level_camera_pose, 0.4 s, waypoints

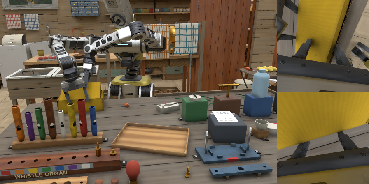R -315 403 1127, 20 98 0, 97 -20 13, 79. L -303 358 1256, -13 92 -37, -12 35 93, 62. Base. Camera 469, -1 30 95, 100 2 0
R421601532520598500597480513079 L424589564487592463488535593062 B500500500

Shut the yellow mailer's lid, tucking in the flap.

R421601532520598501597480514079 L424593568486595473488526596086
